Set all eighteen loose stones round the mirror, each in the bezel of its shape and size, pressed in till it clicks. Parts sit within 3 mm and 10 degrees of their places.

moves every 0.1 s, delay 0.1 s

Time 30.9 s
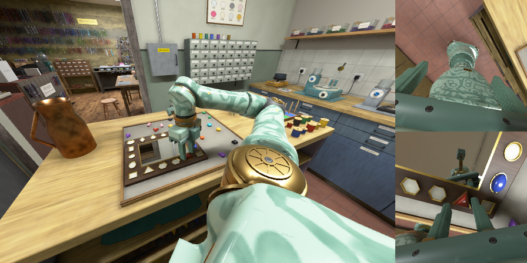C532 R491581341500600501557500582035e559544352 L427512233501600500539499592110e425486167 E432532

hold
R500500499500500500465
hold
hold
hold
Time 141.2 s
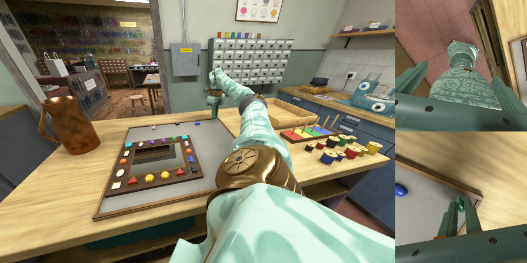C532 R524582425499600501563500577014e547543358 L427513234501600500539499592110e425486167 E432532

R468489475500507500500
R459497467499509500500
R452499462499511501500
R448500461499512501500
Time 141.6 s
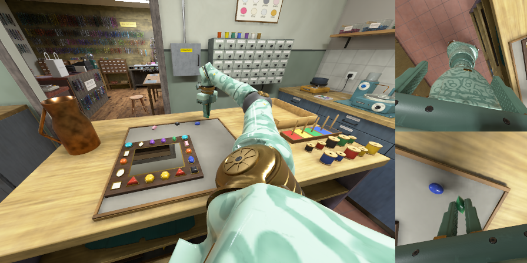C532 R510577415500600501571499570014e550541357 L427513234501600500539499592110e425486167 E432532

R447500461499512500500
R447500460499511500500
R447500460499511501500
R447500461499511501500e471514508
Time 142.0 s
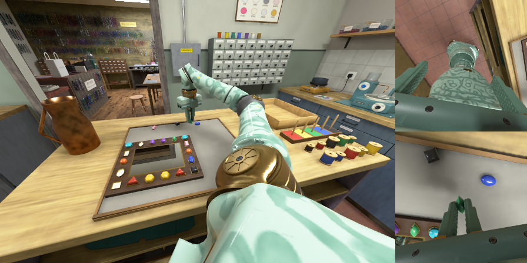C532 R488577398500600501582499558014e546544358 L427513234501600500539499592110e425486167 E432532

R448500461499511500500e467509507
R448499461500511500500e464503506
R448499461500511500500e463500504
R448499461500511501500e462498502
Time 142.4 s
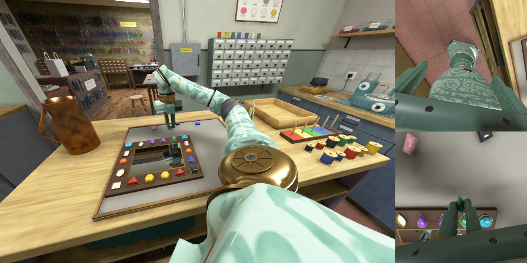C532 R466577382500600501590500543014e532548361 L427513234501600500539499592110e425486167 E432532

R450499462500511501500e461495500
R455499466500510501500e462491499
R462499471500509500500e468492497
R474499480499506500500e478494497
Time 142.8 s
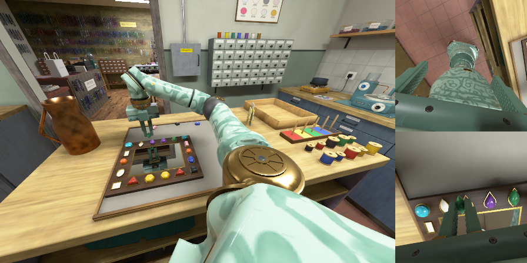C532 R446577368500600501596500529014e516545361 L427512233501600500539499592110e425486167 E432532

R485500489499504501500e488496498
R494505495
R497507498
R499506499
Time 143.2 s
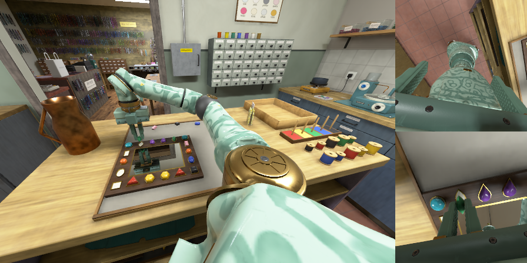C532 R440578363499600500597501524014e509544360 L427513234501600500539499592110e425486167 E432532

hold
hold
hold
hold
R501505500
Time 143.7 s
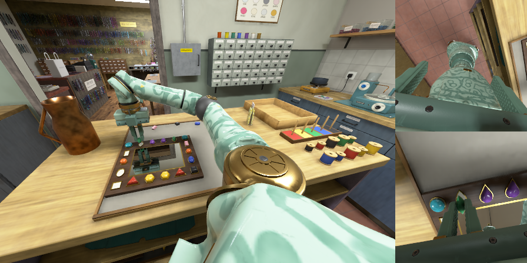C532 R439579363499600500597501524014e509545360 L427513234501600500539499592110e425486167 E432532

R501509500
R501509500
R501506500
hold
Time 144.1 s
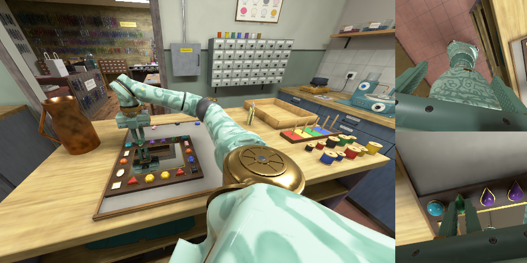C532 R440583363499600500597501524014e510547360 L427513234501600500539499592110e425486167 E432532

hold
hold
R500500499500500500512
hold
hold
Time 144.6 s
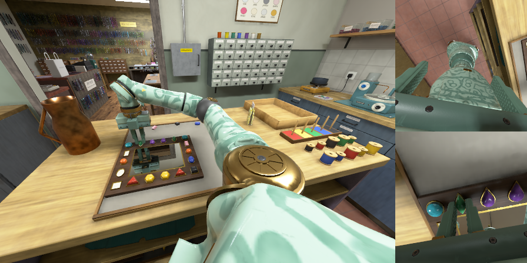C532 R440583363499600500597501524026e510547361 L427513234501600500539499592110e425486167 E432532

hold
R501499500
R501498500
R500495500
R500492499
R500493499
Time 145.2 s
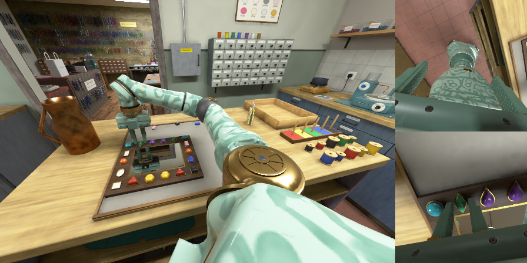C532 R440582363499600500597501524026e510547360 L427513234501600500539499592110e425486167 E432532

hold
hold
hold
R501499500500500500474
hold
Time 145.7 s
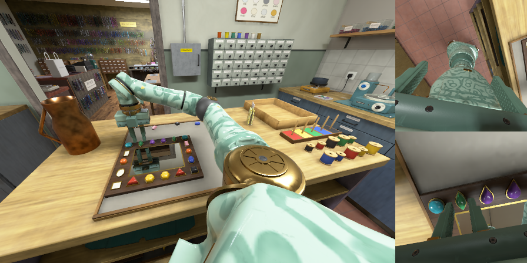C532 R440581363499600500597501524026e509546360 L427513234501600500539499592110e425486167 E432532

hold
hold
R500500500
R500501500
R500506500
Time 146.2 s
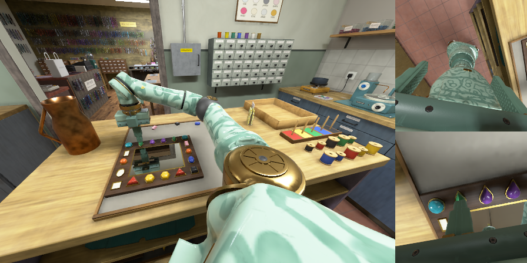C532 R440581363499600500597501524000e509546360 L427513234501600500539499592110e425486167 E432532

R500513499
R500513499
R500514500
R500511500
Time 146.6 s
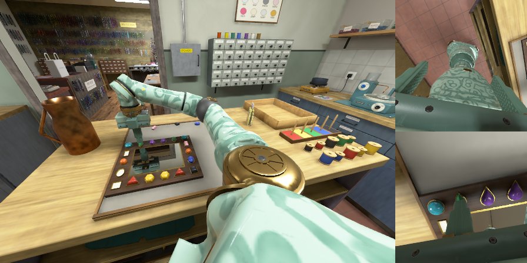C532 R439582364498600501597502524000e509547361 L427513234501600501539499592110e425487168 E432532

R500505500
R500502500
R500501500
hold
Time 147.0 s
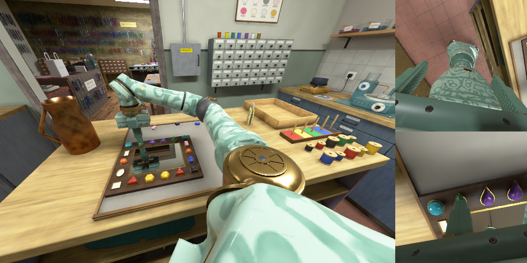C532 R440582363499600500597501524000e509546361 L427513234501600500539499592110e425487167 E432532

hold
R501494506500503500527
R501488514500506500500
R502488528500510500500
R503493540500515500500
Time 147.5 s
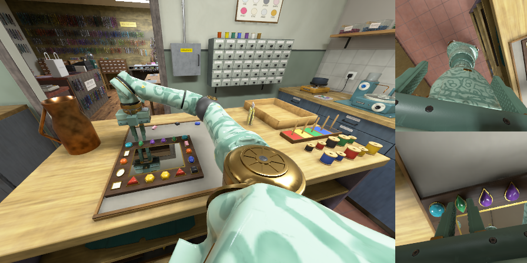C532 R440580366499600500598501520027e509545360 L427513234501600500539499592110e425486167 E432532

R505497552501520500500e494490499
R505498559501523500500
R505499557501522500500
R504501548501518500500
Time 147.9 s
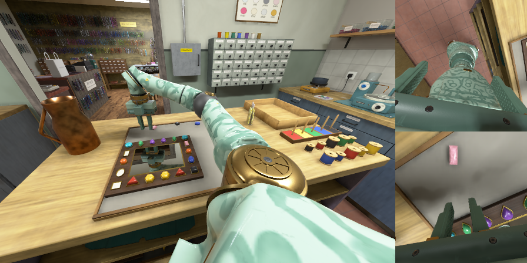C532 R442578389499600499599501490027e504541359 L427512233501600500539499592110e425486167 E432532

R503504533501513500500
R502507520501508500500
R501510510
R500509505501502501500
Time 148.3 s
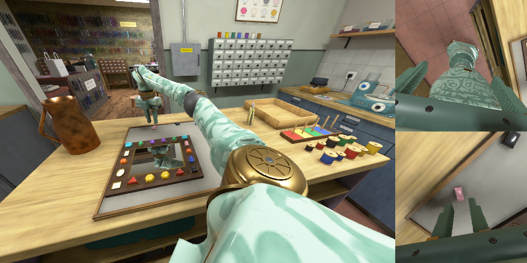C532 R443579401500600499597500474027e499540358 L427512233501600500539499592110e425486167 E432532

R500505502
hold
hold
R500500499
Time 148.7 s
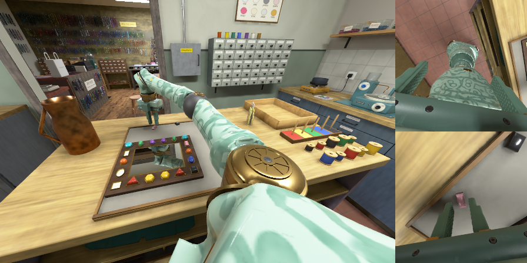C532 R443582402499600500596501472027e499541358 L427512233501600500539499592110e425486167 E432532

R500501499
R500507499
R501512500
R501512500
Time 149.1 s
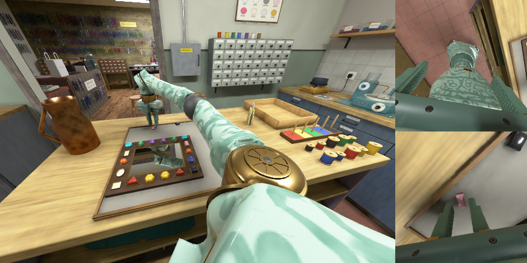C532 R443584402499600500596501472027e499542358 L427512234501600500539499592110e425486167 E432532

R501509500
R500505499
hold
hold
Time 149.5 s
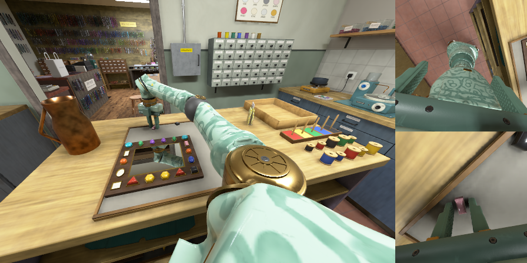C532 R443588402499600500596501472027e500544358 L427512234501600500539499592110e425486167 E432532

hold
R500499500500499500473
hold
hold
hold
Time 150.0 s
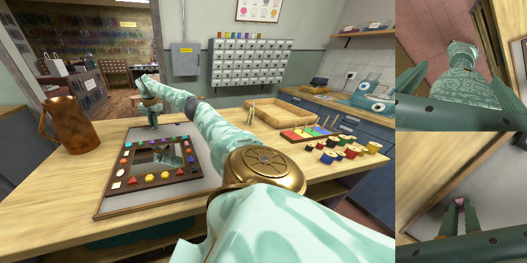C532 R443587402499600500596501473013e499544358 L427512234501600500539499592110e425486167 E432532

R501498499
R501496499
R500488496500499500500
R498475490500498500500
R496473479500495500500
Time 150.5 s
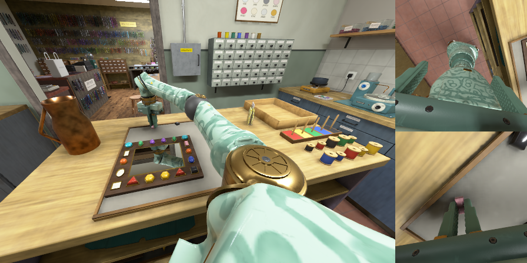C532 R443584401499600500597501474013e500543358 L427512233501600500539499592110e425486167 E432532

R493482465500491499500
R490493452500487499500
R488498441499483500500
R487500434499482500500
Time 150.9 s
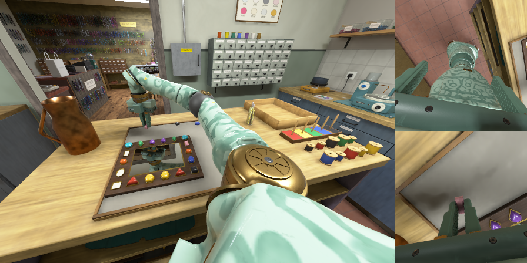C532 R439578385499600501599501489013e504541359 L427512234501600500539499592110e425486167 E432532

R487500432499482500500
R487500436499483500500
R489500444499485500500
R491501457499488500500
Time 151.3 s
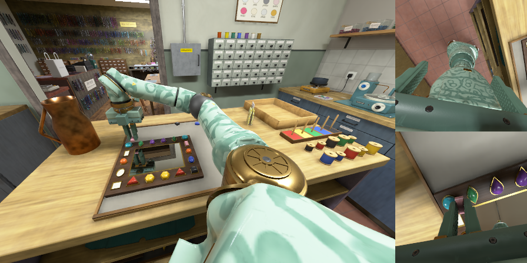C532 R433578359499600501599501514013e504542359 L427512234501600500539499592110e425486167 E432532

R494500472499492500500
R497502485499496500500
R499506493499498500500
R500507497
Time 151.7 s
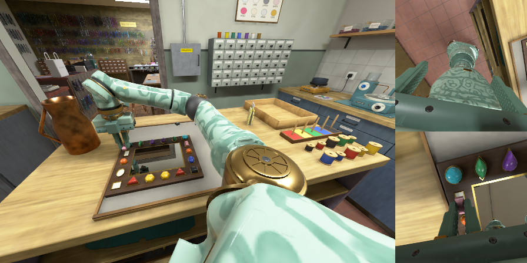C532 R431578349499600501597501524013e500543358 L427513234501600500539499592110e425486167 E432532

hold
hold
hold
R500505500
R500510500
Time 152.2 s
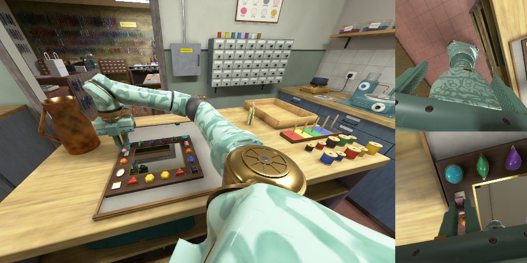C532 R431580348499600500597501524013e500544358 L427512234501600500539499592110e425486167 E432532

R500510500
R501506500
hold
hold
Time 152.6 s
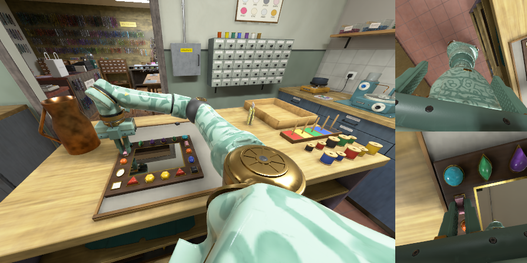C532 R431584348499600500597501524013e501546358 L427513233501600500539499592110e425486167 E432532

R500500499
hold
R500500500500500500510
hold
hold
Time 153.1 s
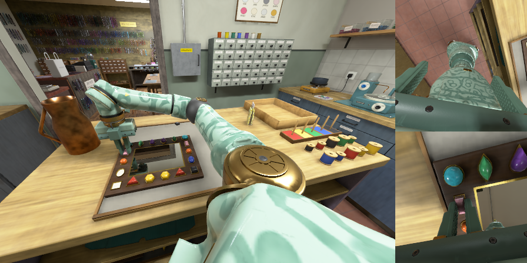C532 R431584348499600500597501524022e501546358 L427513233501600500539499592110e425486167 E432532

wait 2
R501498499
R501496499
R500492500
R500490500
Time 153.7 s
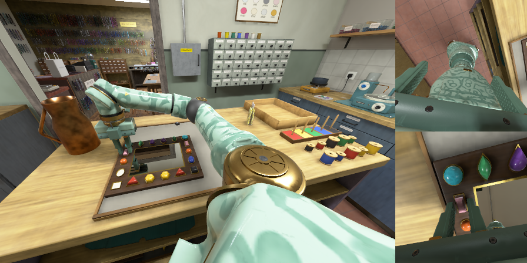C532 R431583348499600500597501524023e501546358 L427513234501600500539499592110e425486167 E432532

R500493500
R501497499
hold
hold
R500500500500500500478
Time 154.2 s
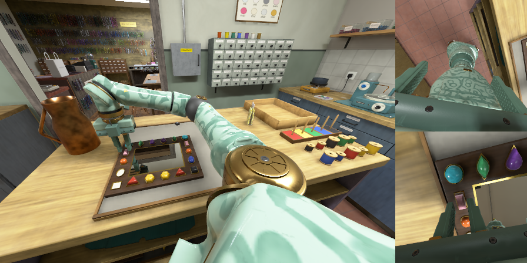C532 R431581348499600500597501524023e500545358 L427513234501600500539499592110e425486167 E432532

hold
hold
hold
hold
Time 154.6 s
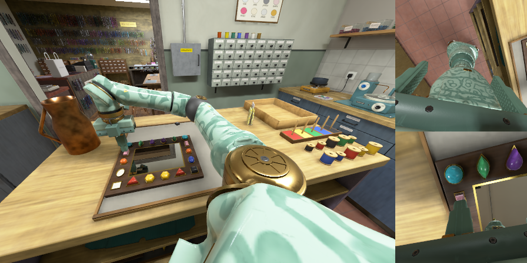C532 R431581348499600500597501524000e500545358 L427513234501600500539499592110e425486167 E432532

R500500500
R500503500
R500509500
R501514500
R501515500
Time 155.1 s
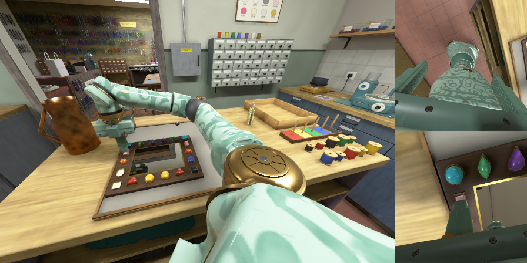C532 R431582348499600500597501524000e500545359 L427512234501600500539499592110e425486168 E432532

R501514500
R501508500
R501503500
R501502500
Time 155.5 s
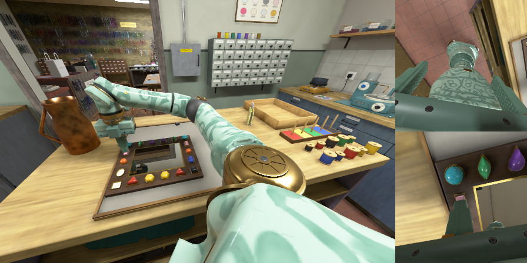C532 R431582348499600500597501524000e500545359 L427513234501600500539499592110e425487168 E432532

hold
hold
hold
R504495505500499500533
R508489512500498500500
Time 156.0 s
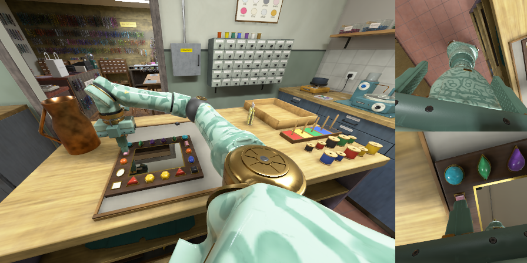C532 R431582348499600500597501524000e500545358 L427512234501600500539499592110e425486167 E432532

R515488523500495500500
R521492533500493500500
R527496543500491500500
R531498549500490500500
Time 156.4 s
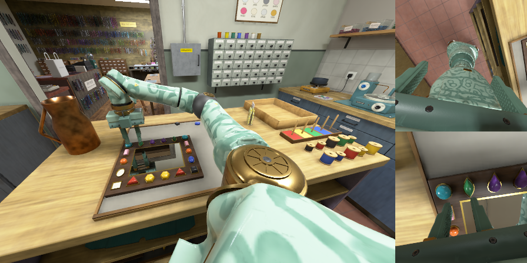C532 R438578359499600500595501532033e507542360 L427512233501600500539499592110e425486167 E432532

R533499552501490500500
R533499552501490500500
R532499552500489500500
R532500552500489499500
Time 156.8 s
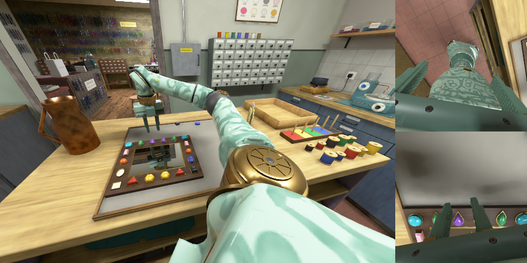C532 R452578381499600500589501546033e518541361 L427512233501600500539499592110e425486167 E432532

R532500552501490499500
R532499551501490500500
R529499546501490500500
R524499539501492500500
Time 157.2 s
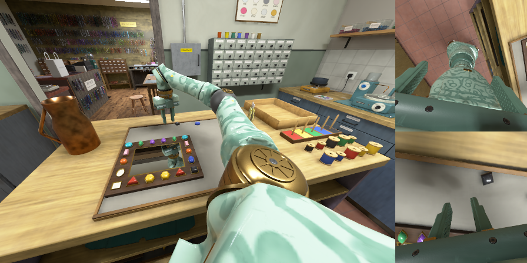C532 R465578403499600499581501558033e522540361 L427512233501600500539499592110e425486167 E432532

R516503527501495500500
R509507515501497500500
R504509507
R502509503501499500500
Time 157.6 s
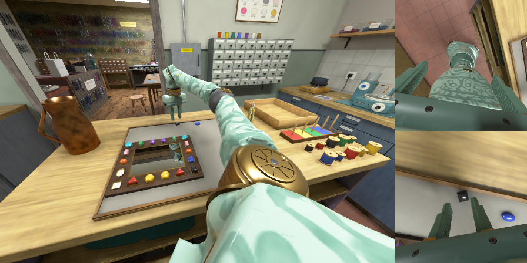C532 R471580412499600500577501564033e521539361 L427512233501600500539499592110e425486167 E432532

R501506501
hold
hold
R500506500
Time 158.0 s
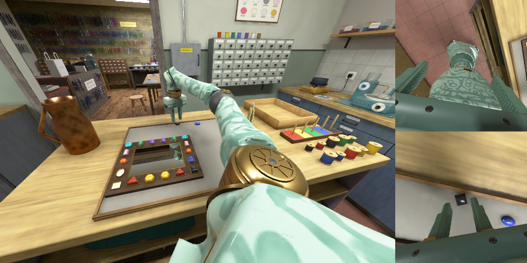C532 R472582413499600500576501565033e521540361 L427512233501600500539499592110e425486167 E432532

R500512500
R500513500
R500509500
R500505499
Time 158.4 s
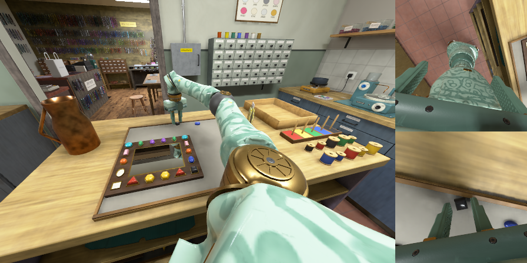C532 R471586413499600500576500565033e521542361 L427512234501600500539499592110e425486167 E432532

hold
hold
R501499500
R501499500500500500467
hold
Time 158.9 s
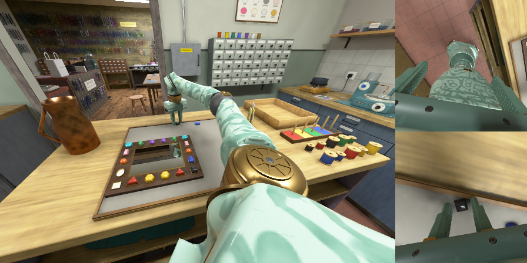C532 R472587413499600501576501565033e522542362 L427512234501600500539499592110e425486167 E432532

hold
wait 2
R500497499
R500493498
R498481493500498500500
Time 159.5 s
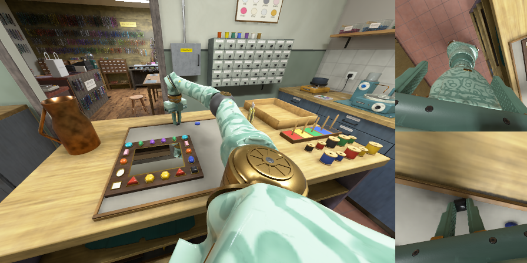C532 R472587413499600501576500565019e522542361 L427512234501600500539499592110e425486167 E432532

R496472487500496500500
R492477474500492500500
R489489461500488499500
R485497450499484499500
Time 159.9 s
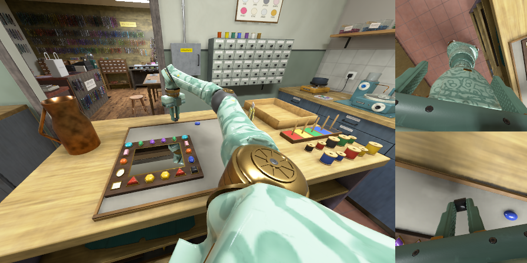C532 R470578408499600501572500569019e524539361 L427512234501600500539499592110e425486167 E432532

R482499443499482500500
R481500439499481500500
R482500437499480500500
R482500437499480500500
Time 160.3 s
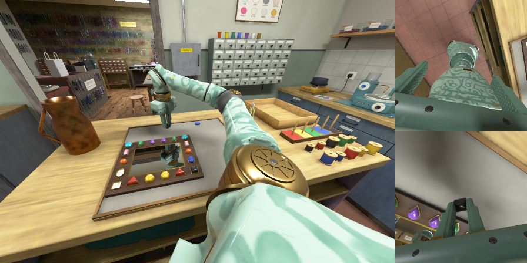C532 R462577385499600502553499585019e529541361 L427512234501600500539499592110e425486167 E432532

R481500438499481500500
R481500438498481500500
R481500437498480500500e478496500
R481499438499480500500e473494499
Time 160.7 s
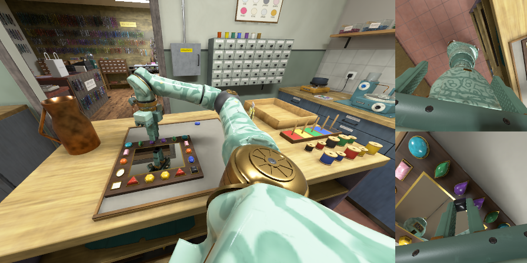C532 R455578360499600501527499596019e525541361 L427512234501600500539499592110e425486167 E432532

R481499438499481500500e469494498
R481500437499481500500e463498496
R481500438499481500500e458498493
R483500444499483500500
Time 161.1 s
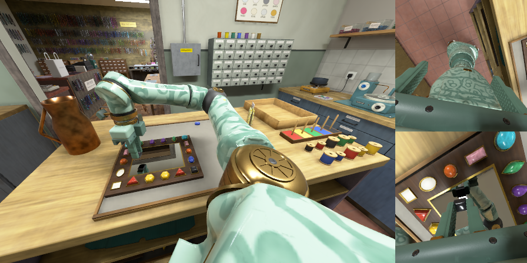C532 R447577334499600501500499600019e512538361 L427513234501600500539499592110e425486167 E432532

R486500453499485500500
R490499468499490500500
R494500480499494500500
R497504490499497501500
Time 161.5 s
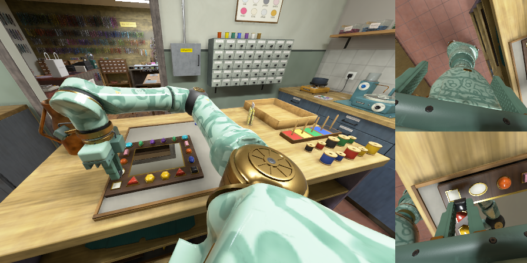C532 R441577315500600501479499598019e497537357 L427513234501600500539499592110e425486168 E432532

R499508495
R500506498
hold
hold
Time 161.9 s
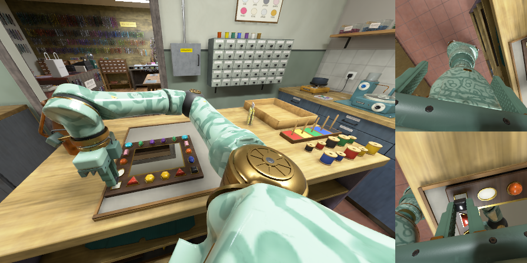C532 R440580312499600500476500597019e495539356 L427513234501600500539499592110e425486167 E432532

R500505500
R500510501
R500510501
R500506500
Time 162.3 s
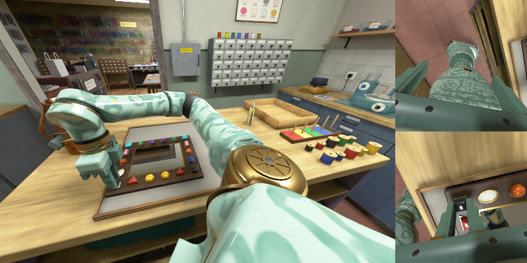C532 R440582313499600500476500597019e495540357 L427513234501600500539499592110e425486167 E432532

hold
hold
hold
R501500500500500500510
hold
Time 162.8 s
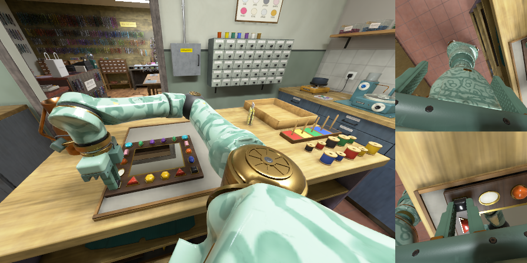C532 R439583313499600500476500597019e496541357 L427513234501600500539499592110e425486167 E432532

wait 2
R500499500
R500497500
R500495499
R500492499
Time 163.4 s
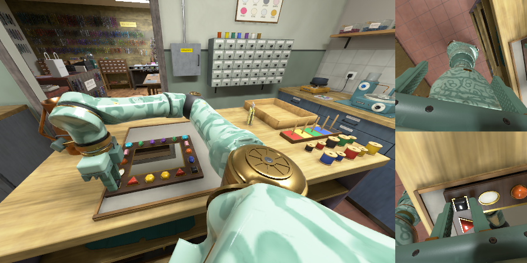C532 R440583313499600500476500597029e496541357 L427513234501600500539499592110e425486167 E432532

R500493500
R501496500
hold
hold
